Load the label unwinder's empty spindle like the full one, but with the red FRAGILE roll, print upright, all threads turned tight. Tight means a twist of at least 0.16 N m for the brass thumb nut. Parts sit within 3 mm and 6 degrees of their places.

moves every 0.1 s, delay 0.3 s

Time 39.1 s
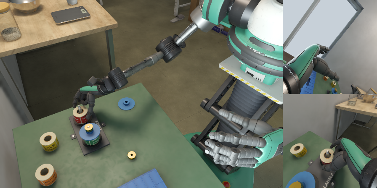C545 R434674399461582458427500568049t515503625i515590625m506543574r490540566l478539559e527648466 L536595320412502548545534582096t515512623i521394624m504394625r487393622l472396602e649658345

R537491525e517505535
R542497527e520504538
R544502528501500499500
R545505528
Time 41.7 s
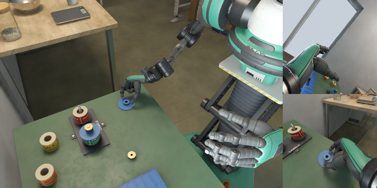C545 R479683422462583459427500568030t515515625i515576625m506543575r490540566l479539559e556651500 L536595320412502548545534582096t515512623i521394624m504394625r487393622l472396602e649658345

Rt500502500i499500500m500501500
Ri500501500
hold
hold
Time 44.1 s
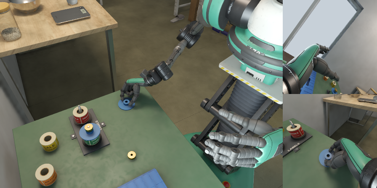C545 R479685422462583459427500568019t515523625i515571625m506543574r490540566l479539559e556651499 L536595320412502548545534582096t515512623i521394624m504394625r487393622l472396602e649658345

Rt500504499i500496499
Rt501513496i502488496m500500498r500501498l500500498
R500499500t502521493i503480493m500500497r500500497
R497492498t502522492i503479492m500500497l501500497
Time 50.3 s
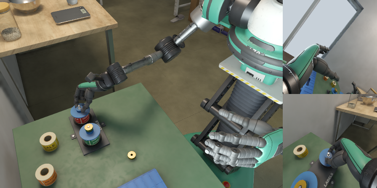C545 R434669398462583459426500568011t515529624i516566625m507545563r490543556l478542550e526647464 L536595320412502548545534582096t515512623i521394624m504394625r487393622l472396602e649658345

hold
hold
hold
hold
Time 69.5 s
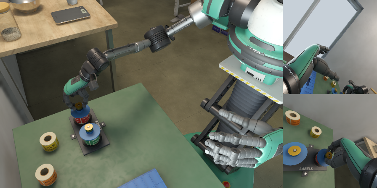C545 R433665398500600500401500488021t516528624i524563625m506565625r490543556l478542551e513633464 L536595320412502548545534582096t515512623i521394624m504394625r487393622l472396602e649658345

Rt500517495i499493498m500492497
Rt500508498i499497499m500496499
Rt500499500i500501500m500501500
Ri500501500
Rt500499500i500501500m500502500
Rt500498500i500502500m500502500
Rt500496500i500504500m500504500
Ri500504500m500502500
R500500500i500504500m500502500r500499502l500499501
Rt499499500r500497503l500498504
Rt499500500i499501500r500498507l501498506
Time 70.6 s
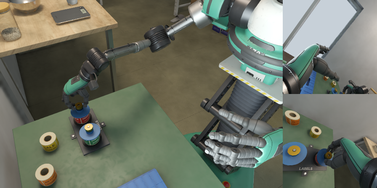C545 R433665398500600500401500488030t516523624i525568625m506570625r490543556l478542551e513633464 L536595320412502548545534582096t515512623i521394624m504394625r487393622l472396602e649658345

Rm500501500r500500505l500500504
Rr500500503l500500502
R501500496r500500502l500500502
R502501491r500500502
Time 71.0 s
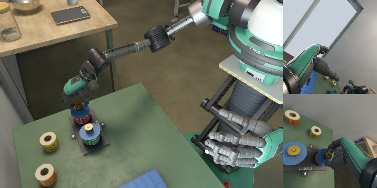C545 R433665398500600500401500488034t515522624i524571625m506571625r490541561l478540555e513633464 L536595320412502548545534582096t515512623i521394624m504394625r487393622l472396602e649658345

R503501484r500500502
R504500479r500500502l500500502
R508499495
R513500522r500499501l501500501
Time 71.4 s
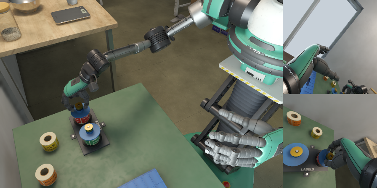C545 R433665396500600500401500488034t515522624i524571625m506571625r490541564l478540558e513633462 L536595320412502548545534582096t515512623i521394624m504394625r487393622l472396602e649658345

R502500542r500499501
R484501548l501499500
R477502521m499492499
R480499478m500498500
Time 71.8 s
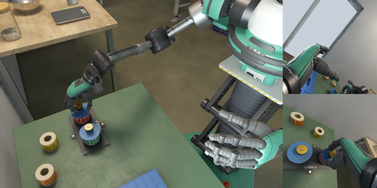C545 R437665397499600500401499487039t515522624i524572626m507580627r490541566l478540559e514635463 L536596319412502548545534582096t515512623i521394624m504394625r487393622l472396602e649658345

R497499451
R517499448
R525498476t510508500m500501500
R521499523e506510533
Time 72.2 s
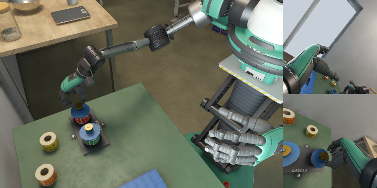C545 R429665400501600500401501488037t510519624i524571625m506571625r490540566l479539559e513633464 L536595321412502548545534582096t515512623i521394624m504394625r487393622l472396602e649658345

R503501550t501501500
R483501553
R476502523t499500500m499491498
R480499478m500498500
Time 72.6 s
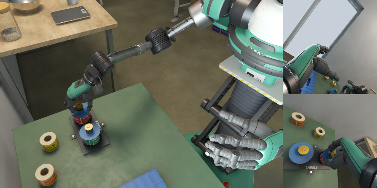C545 R437665396499600500401499487038t516522624i524571625m508580627r490540566l479539559e514635462 L536596319412501548545534582096t515512623i521394624m504394625r487393622l472396602e649658345

R498499450
R518499448
R525498477t510508500
R520499523t504504500
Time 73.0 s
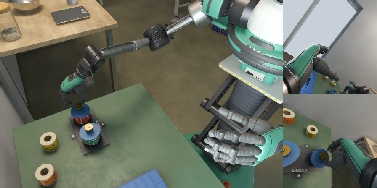C545 R429665400501600500401501488037t509519624i524571625m506571625r490540566l479539559e513633465 L536595321412502548545534582096t515512623i521394624m504394625r487393622l472396602e649658345

R503500549t501501500
R482501553e500496536
R476502523m499491498
R480499478m500498499
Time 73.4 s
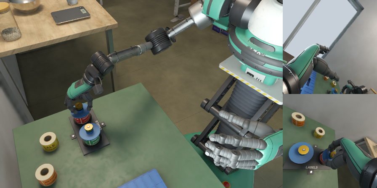C545 R437665396499600500401499487038t515523624i524571625m508580627r490540566l479539559e515635462 L536596319412502548545534582096t515512623i521394624m504394625r487393622l472396602e649658345

R498499451
R518499448
R525499476t510508500
R520500523
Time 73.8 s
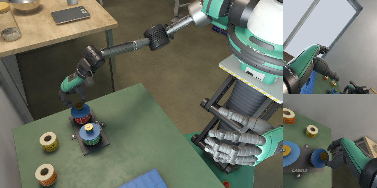C545 R429665400501600500401501488037t509519624i524571625m506571625r490540566l479539559e513632465 L536595321412502548545534582096t515512623i521394624m504394625r487393622l472396602e649658345

R503500550t500501500
R483500553
R476502523m498491498
R480500478m500498500
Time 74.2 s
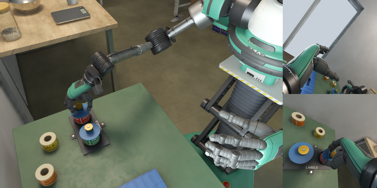C545 R437665396499600500401499487037t516523624i524571625m508580627r490540566l479539559e515635462 L536596319412502548545534582096t515512623i521394624m504394625r487393622l472396602e649658345

R498499451
R518499448m500501500
R525498477t510507500e504505498
R520499523t504504500
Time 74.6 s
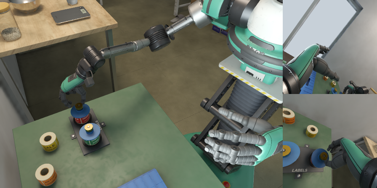C545 R429666400501600500401501488036t509519624i524571625m506571625r490540566l479539559e513633464 L536595321412502548545534582096t515512623i521394624m504394625r487393622l472396602e649658345

R502500549t501501500
R483501553
R477502523m499491499
R480500478m500498500
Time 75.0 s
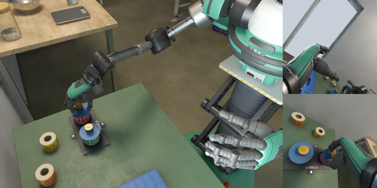C545 R437665396499600500401499487038t515522624i524571625m508580626r490540566l479539559e514635463 L536596319412501548545534582096t515512623i521394624m504394625r487393622l472396602e649658345

R497499451
R517499449
R525498477t510508500
R520499523t503504500
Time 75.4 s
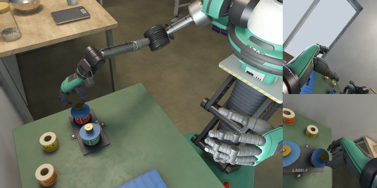C545 R429666402500600500401500488034t515522624i524571625m506571625r490540566l479539559e513633464 L536595321412502548545535582096t515512623i521394624m504394625r487393622l472396602e649658345

R503500549
R483501553e500496537
R476502524t499500500m498491498
R480499478m500498500
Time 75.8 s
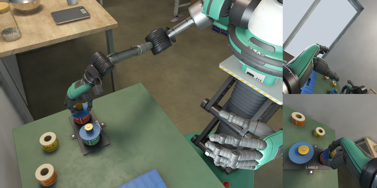C545 R437665394500600500401500487035t516522624i524571625m507574626r490540566l479539559e515635462 L536596319412501548545534582096t515512623i521394624m504394625r487393622l472396602e649658345

R498499451
R517499448
R525499477t511507500
R520500523t504504500
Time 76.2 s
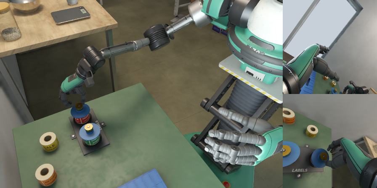C545 R429666400501600500401501488037t509519624i524571625m506571625r490540566l479539559e513632465 L536595321412502548545534582096t515512623i521394624m504394625r487393622l472396602e649658345

R503500550t501501500
R483500554
R481502540m498491498
R491499517m499498499
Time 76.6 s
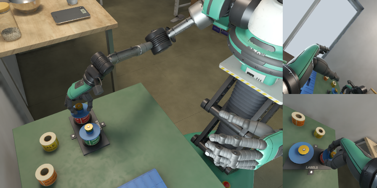C545 R437665396499600500401499487038t516522624i524571625m508580627r490540566l479539559e515635462 L536596319412502548545534582096t515512623i521394624m504394625r487393622l472396602e649658345

R499499502500500500500
Rm500501500
hold
hold
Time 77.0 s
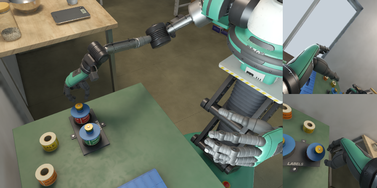C545 R432666409500600500401500487033t515522624i524571625m506570625r490540566l479539559e515634472 L536595320412502548545534582096t515512623i521394624m504394625r487393622l472396602e649658345

hold
R500500501
hold
hold
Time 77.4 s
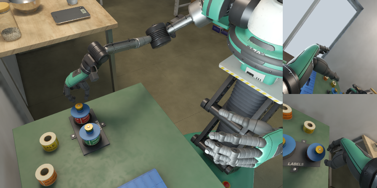C545 R432666409500600500401500487034t515523624i524571625m506571625r490540566l479539559e515634472 L536595320412502548545534582096t515512623i521394624m504394625r487393622l472396602e649658345

hold
R493499477
R489499454
R504499445
R522499454
R525499490t510510500e505508508
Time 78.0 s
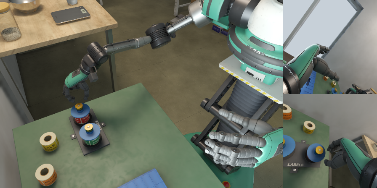C545 R430666406500600500401500488034t515523624i524571625m506571625r490540566l479539559e514634469 L536595320412502548545534582096t515512623i521394624m504394625r487393622l472396602e649658345

R516500532t502503500e505509540
R496500552
R479502548
R477502511m500494499
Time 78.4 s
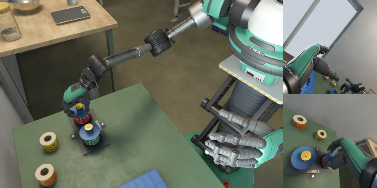C545 R436665391500600500401500487034t515522625i524571625m506571625r490540566l479539559e514634459 L536596319412502548545534582096t515512623i521394624m504394625r487393622l472396602e649658345

R485499468m500499500
R504499448
R521499453
R524499490t510509500
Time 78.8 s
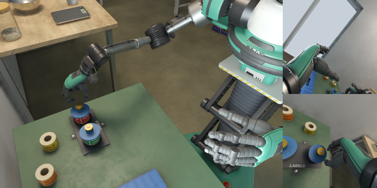C545 R430666406500600499401500487034t515523625i524571625m506572625r490540566l479539559e514634468 L536595321412502548545535582096t515512623i521394624m504394625r487393622l472396602e649658345

R516499533t502503500
R497500552
R480501548t499500500
R476501512m499493498
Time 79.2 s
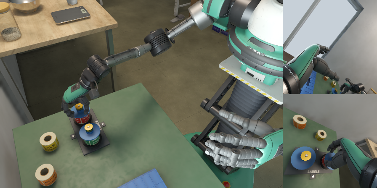C545 R435666391500600500401500487034t515522625i524571625m506571625r490540566l479539559e514634459 L536596319412501548545534582096t515512623i521394624m504394625r487393622l472396602e649658345

R484500468m500498500
R504500448t500499500
R521499454
R525498488t514508500e505507507
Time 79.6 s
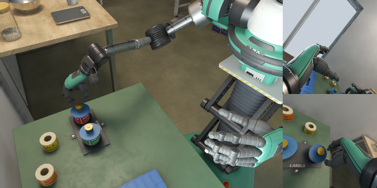C545 R430666406500600499401500487033t515523625i524571625m506572625r490540566l479539559e514634468 L536595321412502548545534582096t515512623i521394624m504394625r487393622l472396602e649658345

R517499532t504503500
R497501552t501501500
R481502549t499500500
R485501521m499493498
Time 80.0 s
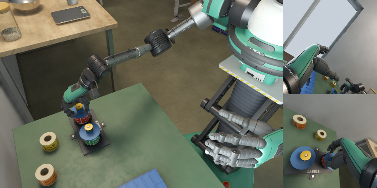C545 R434666390500600500401500487035t514521625i524571625m506571626r490540566l479539559e514634459 L536596320412502548545534582096t515512623i521394624m504394625r487393622l472396602e649658345

R497499486m500499499
R504500473
R503500478m500501500
R502500489
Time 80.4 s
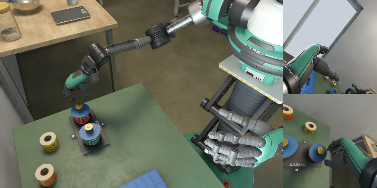C545 R432666407500600499401500487034t515523624i524571625m506571626r490540566l479539559e515634470 L536595321412502548545534582096t515512623i521394624m504394625r487393622l472396602e649658345

hold
hold
hold
hold
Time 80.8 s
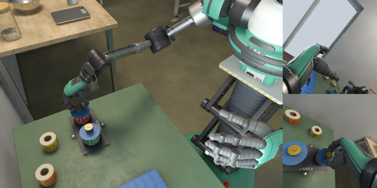C545 R433666398500600500401500487033t515523624i524571625m506571625r490540566l479539559e514634463 L536596320412502548545534582096t515512623i521394624m504394625r487393622l472396602e649658345

hold
R500499500
R500499500
hold
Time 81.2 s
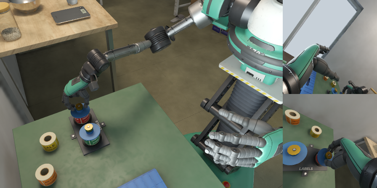C545 R433666398500600500401500487033t515523624i524571625m506571625r490540566l479539559e514634464 L536595320412502548545534582096t515512623i521394624m504394625r487393622l472396602e649658345

hold
Rt500505500i500495500m500496500
hold
Ri500495500m500495500
Rt500499500i500495500m500495500
R500500500t500499500i500495500
Rt500501500i500499500m500499500
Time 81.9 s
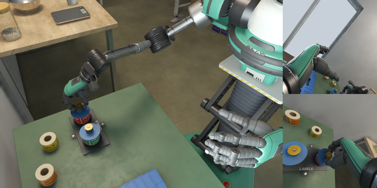C545 R433666398500600500401500487027t515525624i524567625m506568625r490540566l479539559e514634463 L536595320412502548545534582096t515512623i521394624m504394625r487393622l472396602e649658345

Rt501514497i499494498m500495498r500500499
Rt503528491i498488495m499489495r500500497l500500498
Rt504535485i497483493m499484492l501500497
Rt503531488i498485494m499486493r500500497
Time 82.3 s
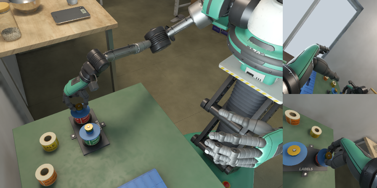C545 R433666398500600500401500487025t515525625i524564626m506566625r490540566l479539559e514634463 L536595320412502548545534582096t515512623i521394624m504394625r487393622l472396602e649658345

Rt502524492i498488496m500488496r500500497l501501497
Rr500500497
Rm500489496r500500497l500500498
Rr500500497l500500498
